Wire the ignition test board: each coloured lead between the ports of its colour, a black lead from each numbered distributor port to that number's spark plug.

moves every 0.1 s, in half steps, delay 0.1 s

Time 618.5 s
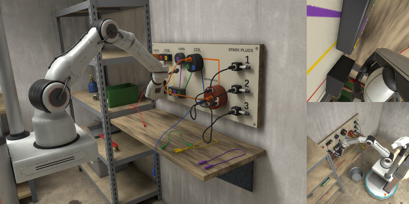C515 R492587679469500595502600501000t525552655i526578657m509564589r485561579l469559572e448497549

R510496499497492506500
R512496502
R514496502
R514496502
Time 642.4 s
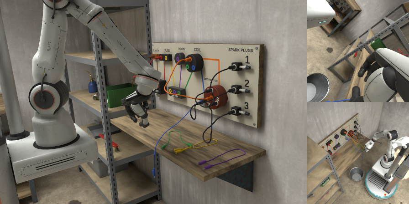C515 R478602538510597523448485584016t524540655i524593657m509562605r486557594l470556585e425466496

R515540435491530523500
R518540442491528523500
R524536455491528521500
R536534471491528521500
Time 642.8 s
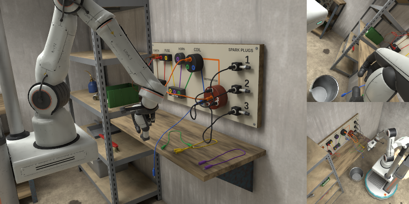C515 R481609527498598518468482593016t524540655i524593657m509562605r486557594l470556585e434469493

R549528496491528521500
R558524516491528523500
R565522529491528521500
R568522535493528521500
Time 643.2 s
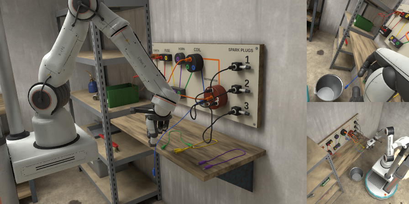C515 R491615527484598514492485598016t524540655i524593657m509562605r486557594l470556585e446475491

R568520537493528521500
R570520538493530519500
R566524537495530520500
R560528532495530520500
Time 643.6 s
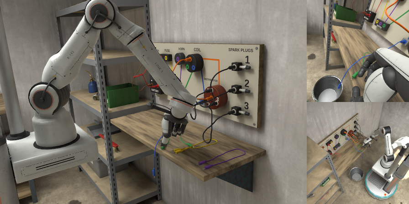C515 R505620536470594513516491598016t524540655i524593657m509562605r486557594l470556585e457483494

R551534527496528518500
R536538519496524516500
R521540511496518512500
R513538506497512506500
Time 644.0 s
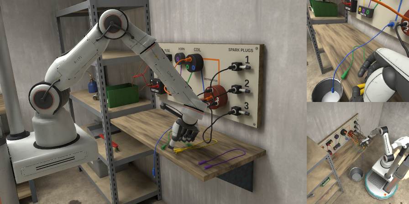C515 R514627541458589516535499594016t524540655i524593657m509562605r486557594l470556585e467492496

R506524501
R500508500500502498500
R500498498
hold
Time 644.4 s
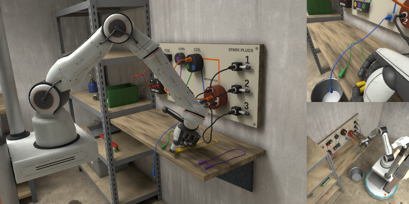C515 R515631542457589517538500592016t524540655i524593657m509562605r486557594l470556585e470495496

hold
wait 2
R500502498
hold
hold
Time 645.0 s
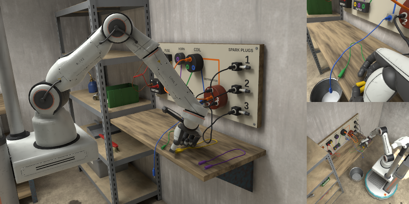C515 R515631542458589517538500592016t524540655i524593657m509562605r486557594l470556585e470495496

hold
R498500500
R494498503
R491498505
R491498507
R493502505502502498500
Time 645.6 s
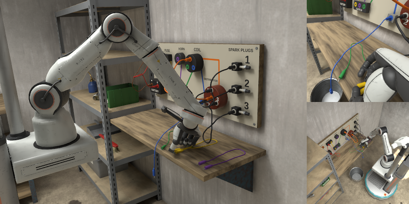C515 R514631543458589517538500592016t524540655i524593657m509562605r486557594l470556585e469495497

R494506503
R496508501500502500500
R498510500
R498510498
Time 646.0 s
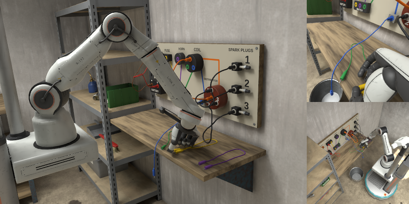C515 R513632544459589518540500592016t524540655i524593657m509562605r486557594l470556585e469494497

R498510498
R500510498
R500510498
R498510498
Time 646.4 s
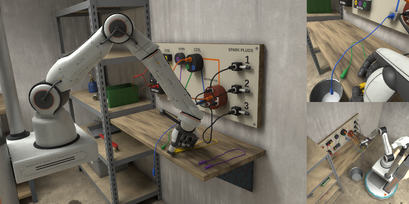C515 R513634544458589518540500592016t524540655i524593657m509562605r486557594l470556585e470496497

R498510498
R498512498
R498500498
R498498498
